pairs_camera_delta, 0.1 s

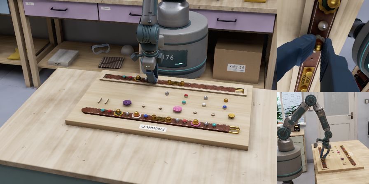R 68 -67 1732, 12 65 75, 24 -75 61, 14. Camera 888, -3 -86 -51

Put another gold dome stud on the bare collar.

position x=+0 y=+0 z=+0 grip=-1
